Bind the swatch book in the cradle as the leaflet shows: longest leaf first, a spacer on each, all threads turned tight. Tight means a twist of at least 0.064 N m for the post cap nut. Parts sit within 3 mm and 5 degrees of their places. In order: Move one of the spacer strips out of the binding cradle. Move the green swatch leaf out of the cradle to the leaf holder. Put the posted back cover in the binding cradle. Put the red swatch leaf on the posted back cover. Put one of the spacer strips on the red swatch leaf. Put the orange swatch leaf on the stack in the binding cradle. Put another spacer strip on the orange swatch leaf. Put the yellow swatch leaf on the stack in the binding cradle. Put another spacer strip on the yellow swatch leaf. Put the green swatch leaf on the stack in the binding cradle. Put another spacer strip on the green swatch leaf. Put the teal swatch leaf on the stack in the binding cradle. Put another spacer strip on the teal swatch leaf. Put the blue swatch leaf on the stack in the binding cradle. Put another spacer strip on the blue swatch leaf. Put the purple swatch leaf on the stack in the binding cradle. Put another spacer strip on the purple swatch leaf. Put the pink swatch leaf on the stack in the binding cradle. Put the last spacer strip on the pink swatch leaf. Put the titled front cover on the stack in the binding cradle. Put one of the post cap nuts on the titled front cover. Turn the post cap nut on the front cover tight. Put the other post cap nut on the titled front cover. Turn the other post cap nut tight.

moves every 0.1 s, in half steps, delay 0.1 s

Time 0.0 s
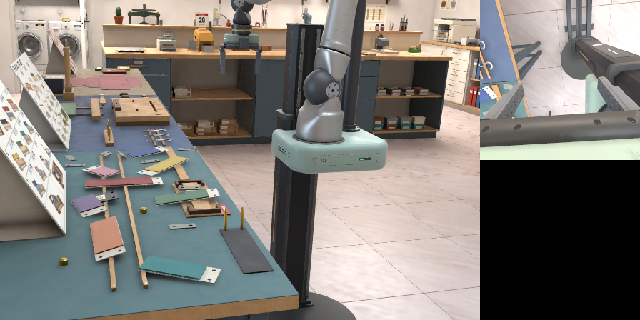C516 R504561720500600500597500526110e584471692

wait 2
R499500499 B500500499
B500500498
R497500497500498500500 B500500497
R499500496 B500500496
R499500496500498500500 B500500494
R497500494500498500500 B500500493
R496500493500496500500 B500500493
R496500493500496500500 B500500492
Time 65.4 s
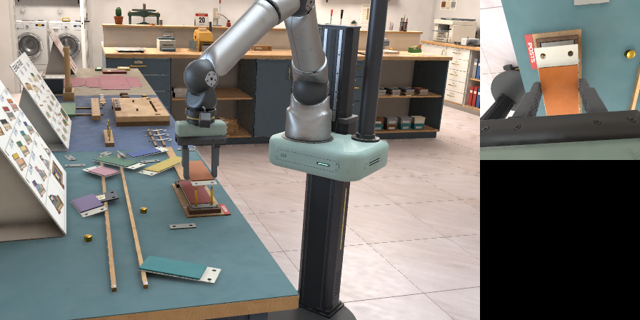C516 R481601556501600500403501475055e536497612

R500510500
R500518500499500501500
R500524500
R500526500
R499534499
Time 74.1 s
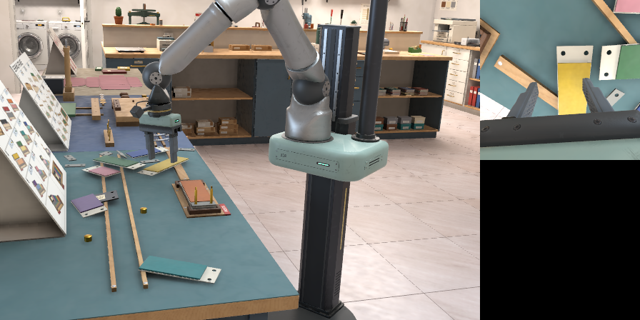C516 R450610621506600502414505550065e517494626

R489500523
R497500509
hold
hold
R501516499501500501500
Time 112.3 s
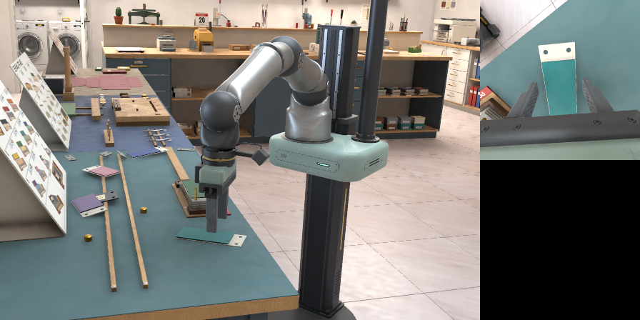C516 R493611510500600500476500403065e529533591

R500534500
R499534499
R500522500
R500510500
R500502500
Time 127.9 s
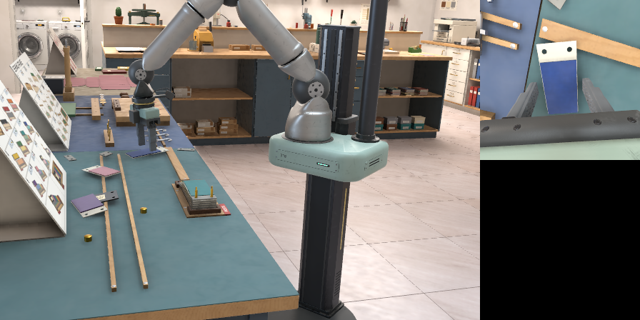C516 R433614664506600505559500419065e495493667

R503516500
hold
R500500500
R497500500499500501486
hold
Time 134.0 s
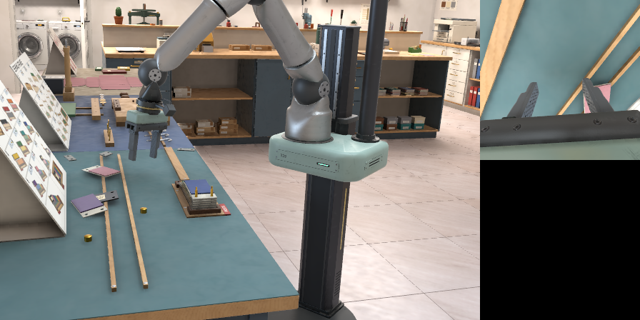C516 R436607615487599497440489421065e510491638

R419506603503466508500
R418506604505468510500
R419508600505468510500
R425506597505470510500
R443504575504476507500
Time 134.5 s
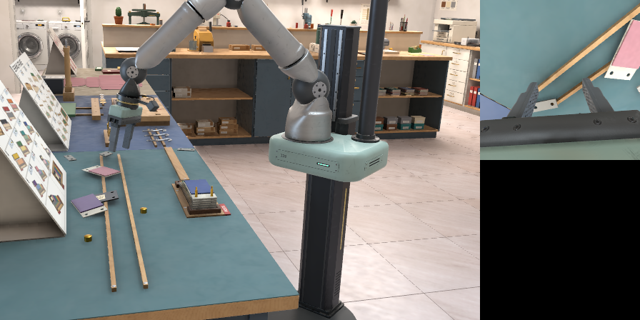C516 R414609643480598495469489406065e496495655

R463502548503484506500
R482502522
hold
R500500497500500500500
hold
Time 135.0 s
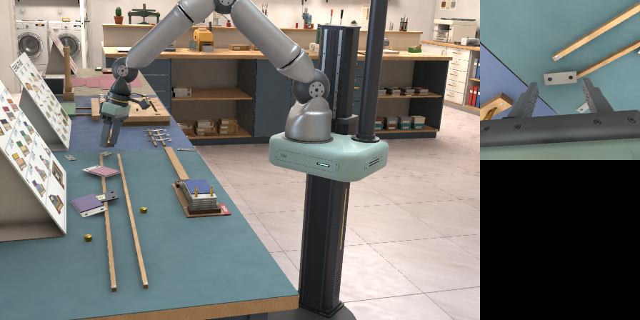C516 R405610655476597494482490402065e490499663

R500502500
R497514500501500501500
R494526497
R493532496
R493528496500502500500
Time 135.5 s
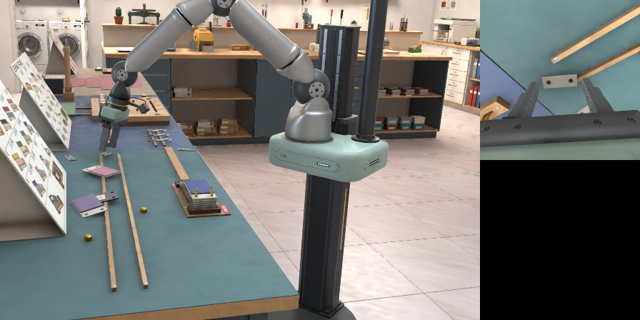C516 R404613655476597495482490402065e489500663

R494516500
hold
hold
R500500500500500500486
hold
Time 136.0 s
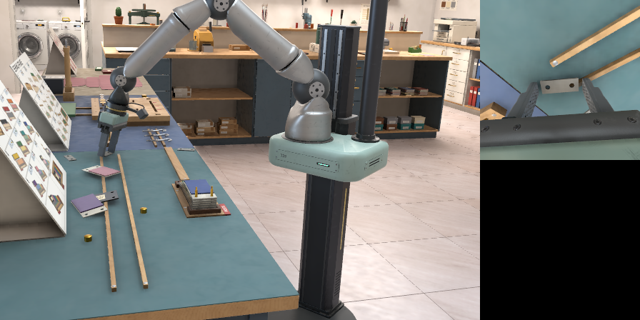C516 R403617655476597495481490402065e487503662

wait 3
R500500500500500500495
hold
hold
R503478494
R512460484500504500500
R537458452497514497500
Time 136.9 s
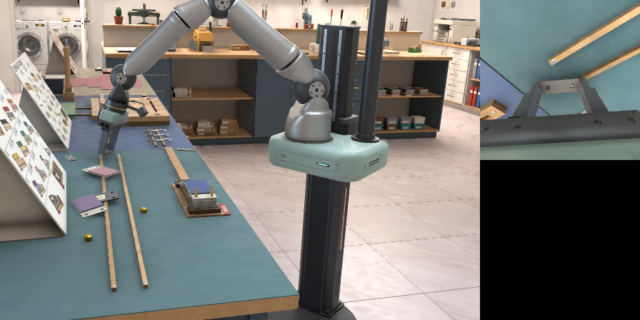C516 R403614654476597495481490402055e488502662

R560470419496522493500
R574480402495528490500
R579488396495530490500
R581492395497530492500
R579492393497530492500
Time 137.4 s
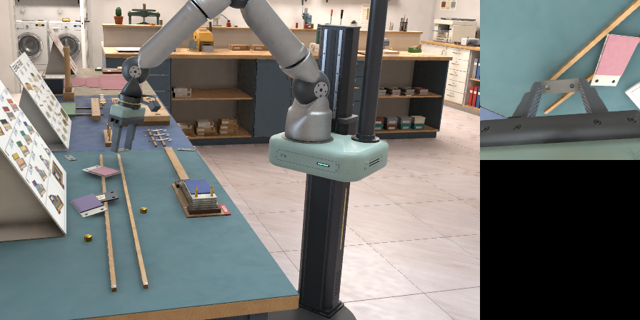C516 R421607630481598496458488410055e500494648

R578492395495530490500
R578492395495530490500
R581490395497530492500
R581492395498532493500e548498455
R579492393498532493500e544502456
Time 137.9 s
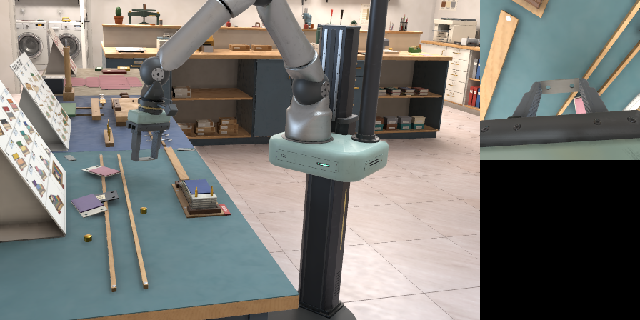C516 R443605600488599497433490427055e514492632

R578492395497530492500e544508454
R578492395497530492500e545512452
R579492393498530493500e544516454
R581492395500530492500
R581492395500530492500
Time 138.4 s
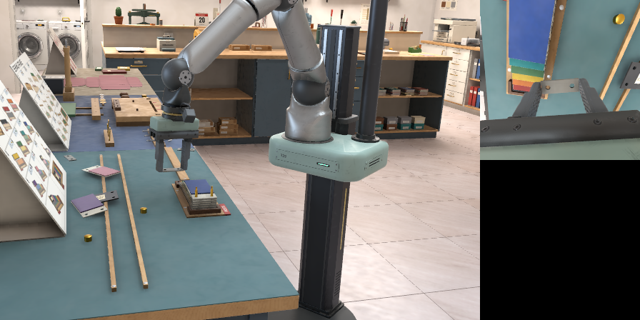C516 R465603571495600498414495450055e527494619

R577492399500530494500
R571492405500528494500
R556494426500522494500
R535496451500514494500
R518498475500508497500
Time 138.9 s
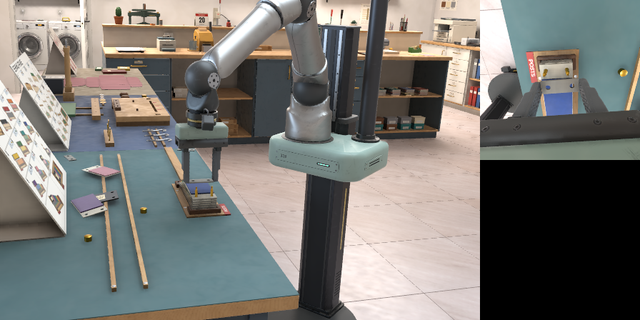C516 R483601547500600499404500472055e536501608

hold
hold
hold
hold
R500508500
R500516500
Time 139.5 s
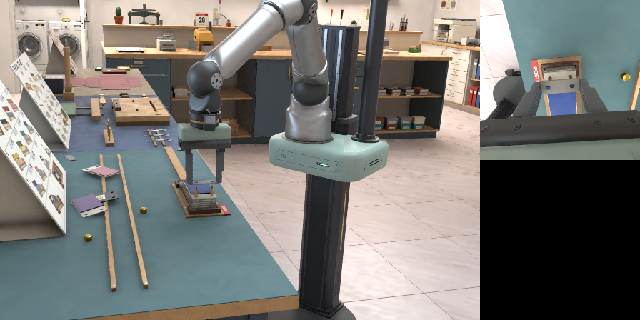C516 R484600545501600499403501475055e537503607

R500522500
R500524500
R500526500
R500524500
hold
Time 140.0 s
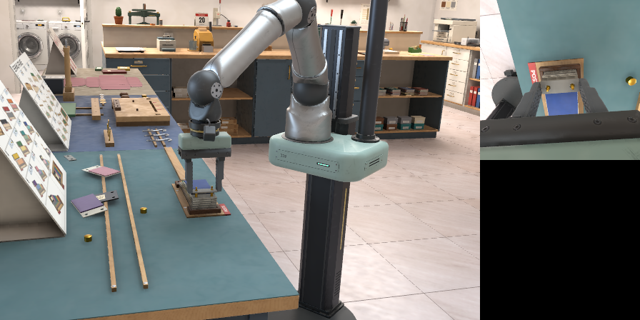C516 R484606545501600500403501475055e536505605

R500502500501500501510
R500500500
R500500500500500500500
hold
R500500500
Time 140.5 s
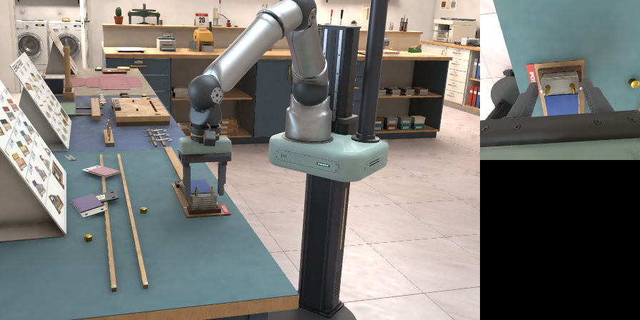C516 R484608545501600500403501475065e536506604

hold
hold
hold
R499478499
R492456500499494501500
R458446498496470507500
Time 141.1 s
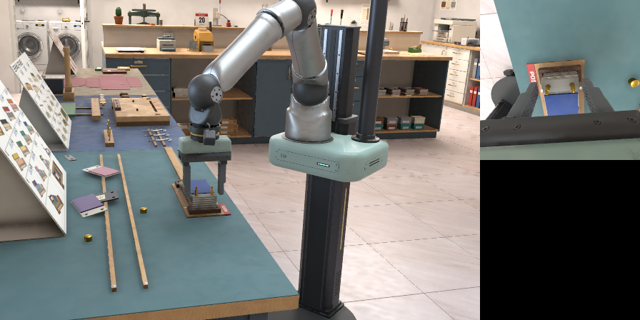C516 R484606545501600500403501475065e536505605

R419450498496444513500
R391470496496426516500
R378488495498414520460
R373500495499412524460
R375500495501412525460
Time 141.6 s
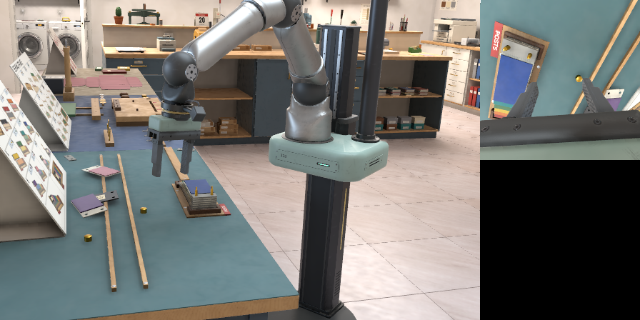C516 R462596544490599494432489428053e525505609

R375500495505412527474
R373500495509414528500
R373500495511416529500
R378504495512418531500
R395532494512428528500
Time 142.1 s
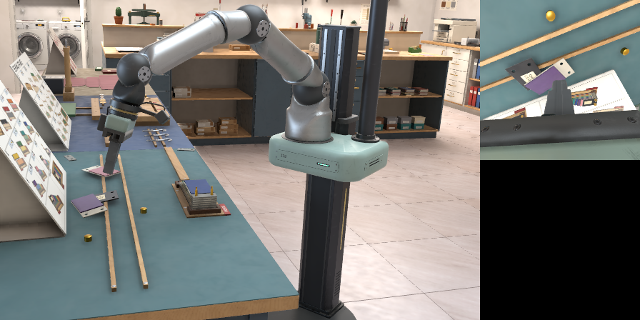C516 R427596543473595485510487401000e506517612

R419560495511446524500
R456566497506470514500
R487554499
R501530499
R501510499
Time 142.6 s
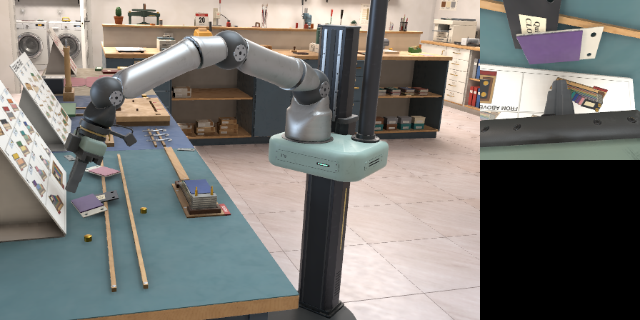C516 R409608543465592480551500414000e495533613

hold
hold
hold
hold
R500512500
R500522500
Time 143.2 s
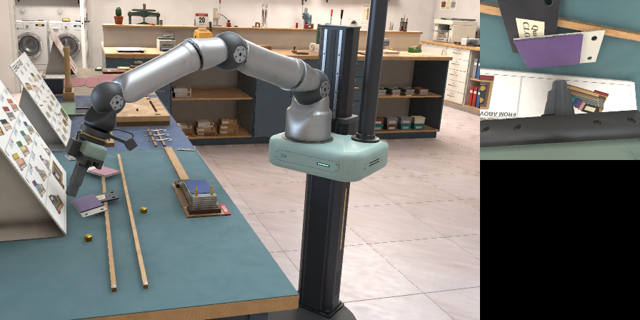C516 R409610542465591480550500414000e495533613

R500528500
R500526500
R500522500
R500516500
hold
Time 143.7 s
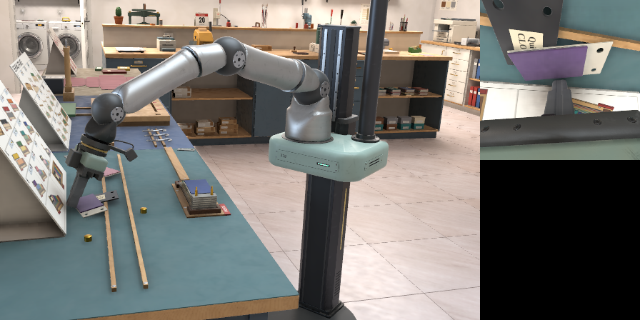C516 R409616542465591480550500414000e494536612

R503502500
R507498504
R514496508
R520496511
R523494514
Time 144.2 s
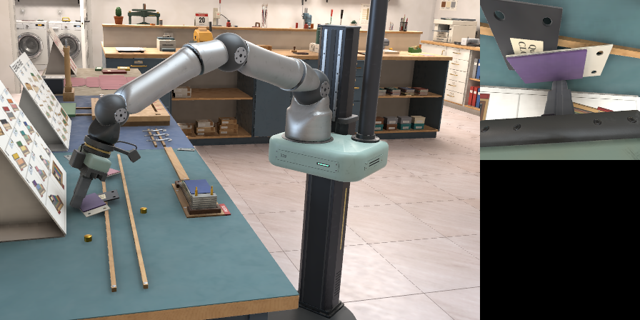C516 R411617544465591479550500414000e495534612

R523494514
R523494514
R522496515
R522496515
R522496512
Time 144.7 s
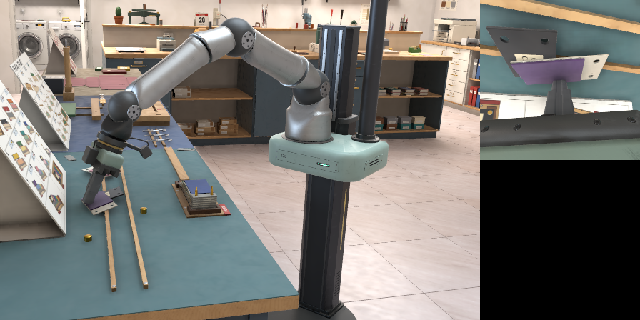C516 R417615547465591479550500414000e499524614

R519496509
R510498507
R503500503
hold
hold
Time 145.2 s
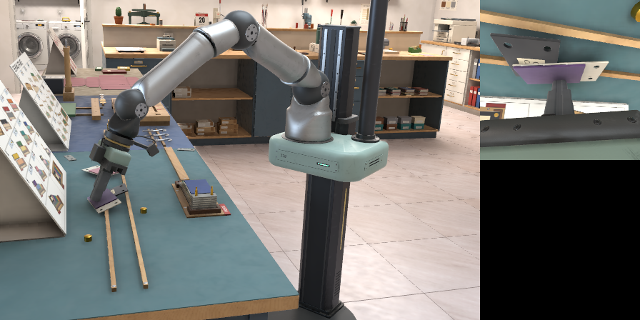C516 R421614549465591480550500414000e501519615

R506500503
R510498507
R513498507
R513498507
R513500507
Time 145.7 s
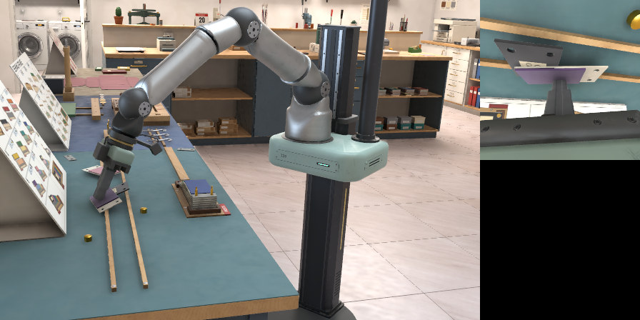C516 R423614550465591479550500414000e502517615

R512502508
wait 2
R500502500500500500500
hold
R500500500
R500490500500506497500
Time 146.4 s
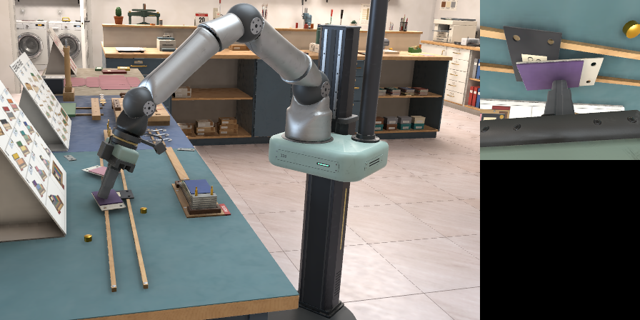C516 R425614551465591479550500414000e504515616

R501480501497516494526
R501480501493538485500
R503488503491558475540
R504494501491570472539
R506494503492576473500
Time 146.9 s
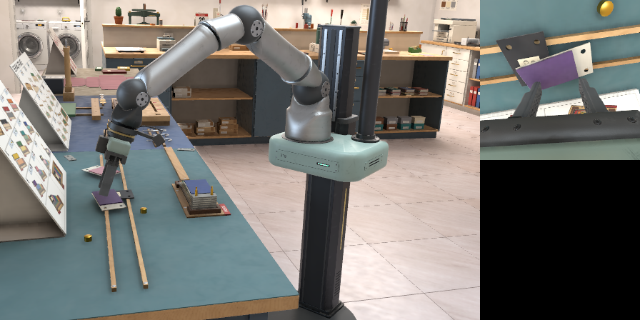C516 R425610552472595485517490402065e504516614

R506496503494578475500
R504498501495578476500
R504498501498578479500
R506500503501578479500
R506500503504576482500
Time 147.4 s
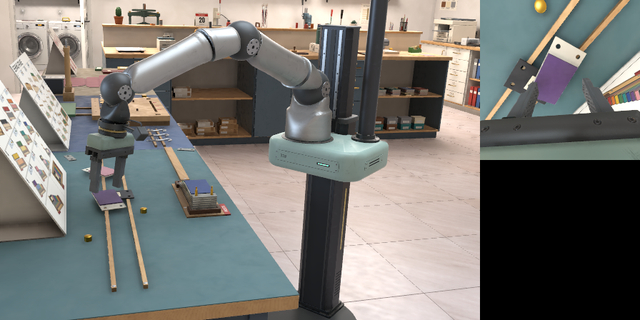C516 R427609552488599496444490418065e503526609

R503500503505570486500
R503500503505552489500
R503500503504534493500
R501500501503518497500
hold
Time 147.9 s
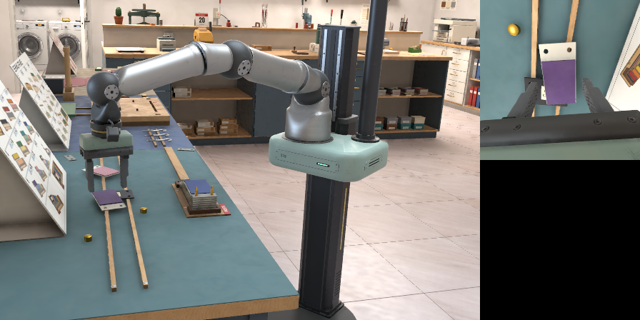C516 R428609553499600504411501455065e498538608

hold
hold
R504504490501500501500
R508510483
R508520486
R503526494
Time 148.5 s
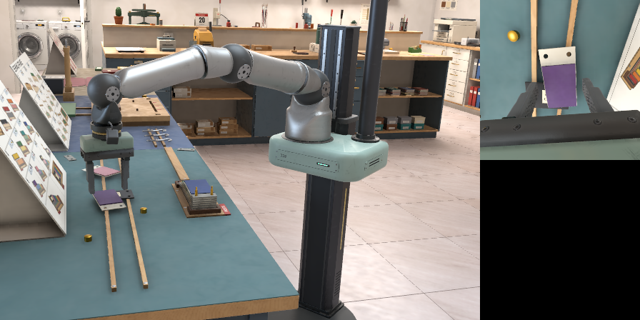C516 R429610551499600505410501456065e498541607

R500528500
R500524500
R500512500
R500504500
hold
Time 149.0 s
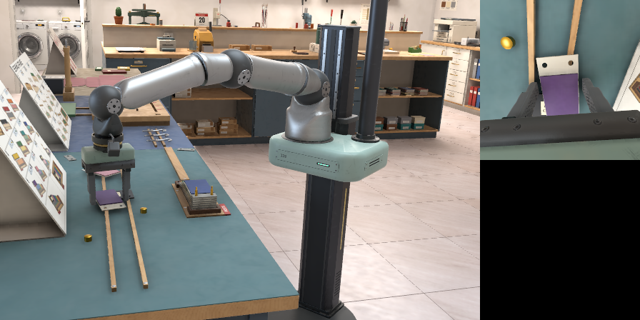C516 R429616550499600505410501456065e498543606

hold
R500500500501502501486
hold
R500500500500500500500
hold
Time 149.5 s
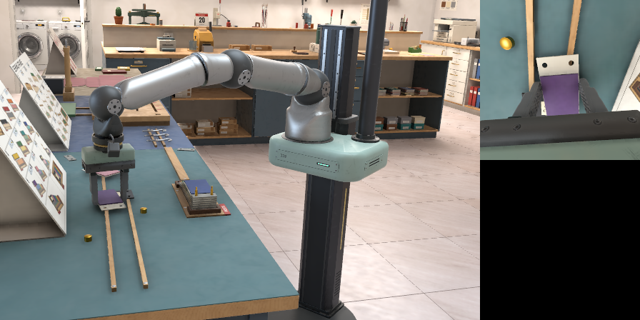C516 R429616551498600505410500457055e498543606

hold
R500500500500500500495
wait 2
R500480500
R504456498
R524430501500502500500
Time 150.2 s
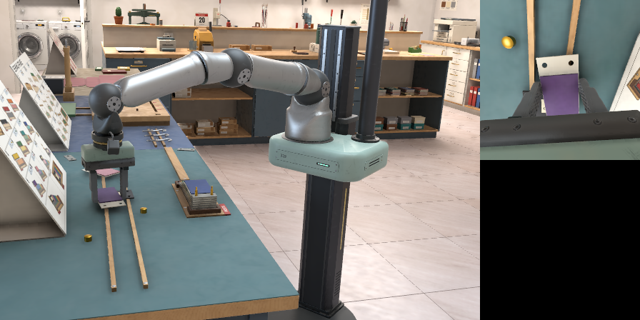C516 R429613551498600505410500457055e498543606

R550424503499506499500
R584446505497508500500
R609482507499510499500
R625498508499512499500
R628500508499514499500
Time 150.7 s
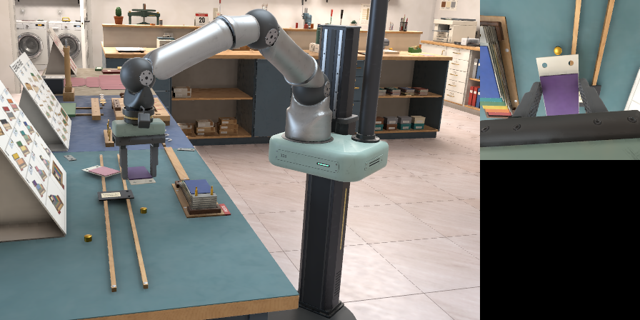C516 R450600551499600503407500463055e514518606

R626500507499514499500
R618502507499512499500
R591502506499510499500
R561500505500506497500
R531500502
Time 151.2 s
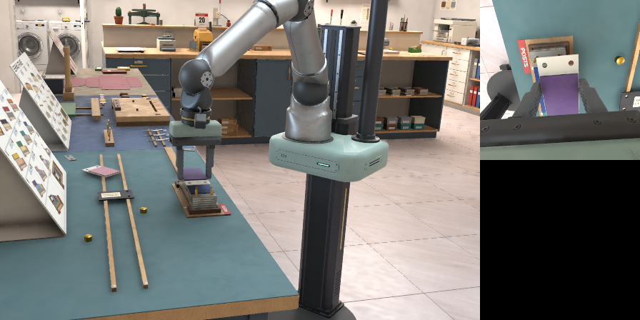C516 R480601553500600501404500474055e535500609

hold
R500500500500500500500
hold
hold
R499508499
R499516499
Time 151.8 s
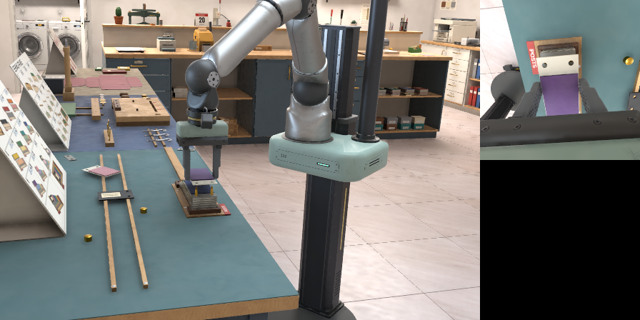C516 R482601553500600501403501474055e537499610

R500520500
R501522501
R500522500
R500520500499500501500
R500512500
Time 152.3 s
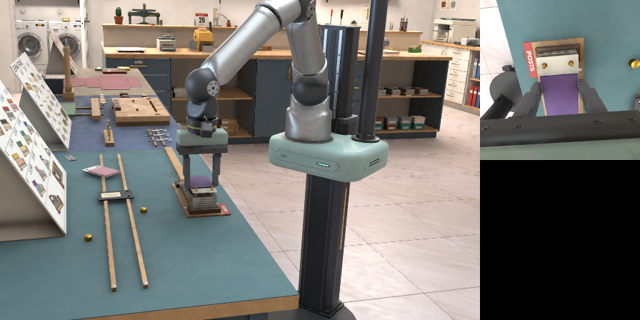C516 R482606553500600501403501474055e536501608

R500504500500500500510
hold
hold
hold
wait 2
R493484507500504500500
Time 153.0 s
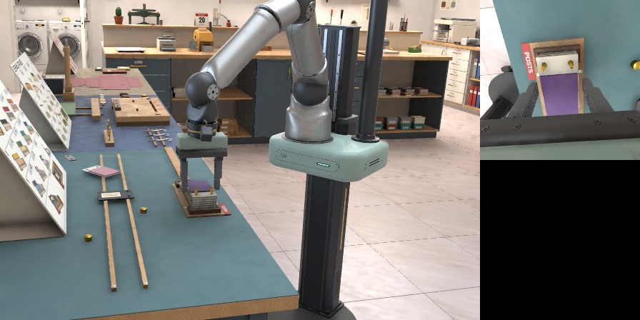C516 R482608553500600501403500474065e536502608

R479470519500508500500
R447476547500518500500
R418492572500528500500
R403502585500532500500
R402506586500534500500
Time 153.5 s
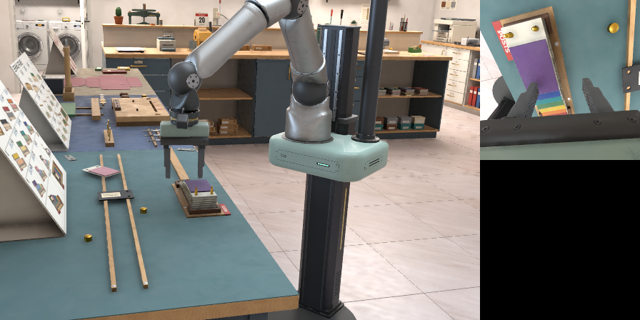C516 R469603565500600500400500490065e532499612

R401510588500534500500
R400508588500534500500
R400506588500534500500
R402508586500534500500
R400510588499534501500
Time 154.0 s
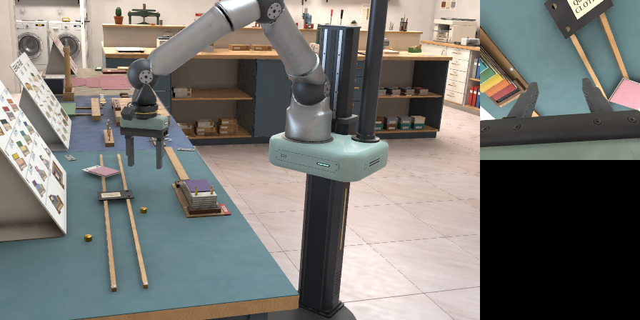C516 R441605589501600500403500523065e517502617

R400510588500534503500
R402508589501534501500
R402508586500534500500
R400508588500534500500
R400508588500534500500
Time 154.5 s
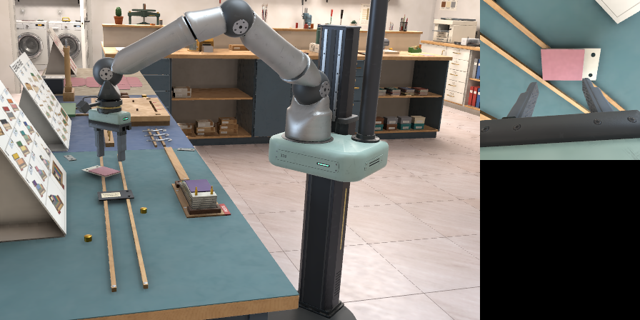C516 R414608614500600500416500554065e498512624

R402510586499534501500
R402510586499532501500
R405508586501532501500
R409508579501532501500
R429506560499524501500
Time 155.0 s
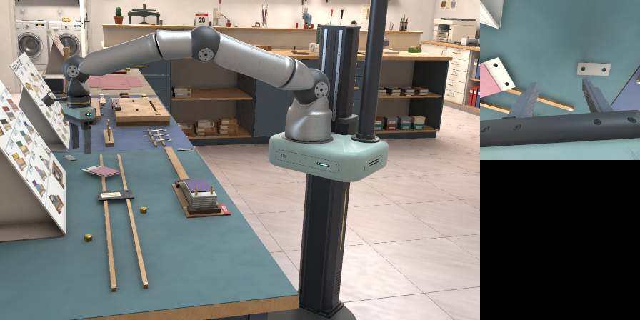C516 R387610638501600501437500577065e478531639

R453506541499514501500
R478502518499508501500
hold
hold
hold
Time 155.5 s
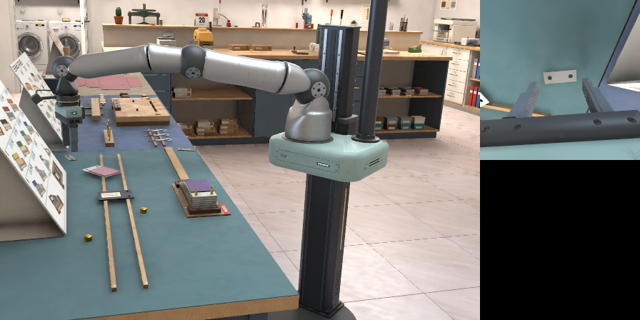C516 R379611645500600500445500584065e469545651

R500514500
R500530500
R500536500
R500530500
R500516500
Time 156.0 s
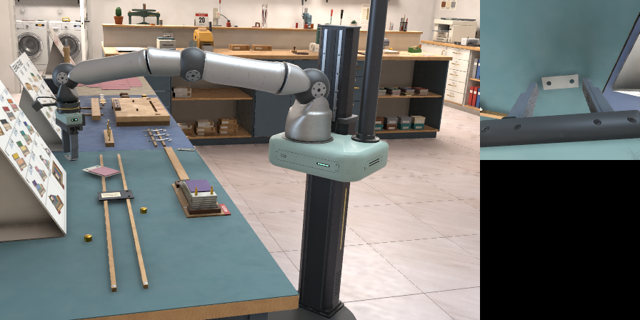C516 R379617645500600500445500584065e469547651

hold
R500500500
R500500500500500500486
hold
hold
